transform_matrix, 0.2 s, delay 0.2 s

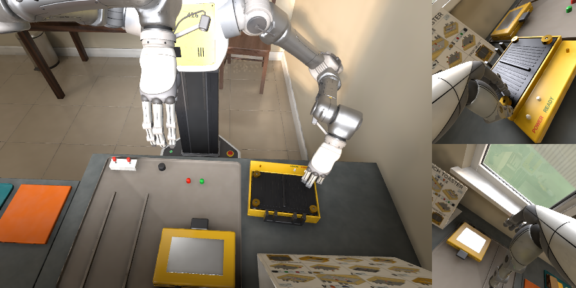R 561 38 443, 0 0 -100, 100 0 0, 104, tips 9 -10 133, 25 112 135, 7 113 135, -11 113 131. L 453 454 66, 0 1 -100, -84 54 1, 18, tips 16 -34 134, 25 -68 135, 7 -68 135, -11 -45 63. Base. Camera 949 150 836, -64 -3 -77, -4 100 0
right matrix: 0.000 1.000 -0.001 0.561 1.000 0.000 -0.002 0.038 -0.002 -0.001 -1.000 0.443; gripper: 0.104; thumb: 0.009 -0.010 0.133; index: 0.025 0.112 0.135; middle: 0.007 0.113 0.135; ring: -0.011 0.113 0.131
left matrix: -0.537 -0.844 -0.004 0.453 -0.844 0.537 0.011 0.454 -0.007 0.009 -1.000 0.066; gripper: 0.018; thumb: 0.016 -0.034 0.134; index: 0.025 -0.068 0.135; middle: 0.007 -0.068 0.135; ring: -0.011 -0.045 0.063
base: 0.000 0.000 0.000

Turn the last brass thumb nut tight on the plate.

right matrix: 0.000 1.000 -0.002 0.561 1.000 0.000 -0.001 0.038 -0.001 -0.002 -1.000 0.442
left matrix: -0.992 -0.125 0.000 0.454 -0.125 0.992 -0.003 0.454 0.000 -0.003 -1.000 0.066; gripper: 0.004; thumb: 0.016 -0.039 0.132; index: 0.026 -0.067 0.135; middle: 0.007 -0.065 0.135; ring: -0.011 -0.046 0.063
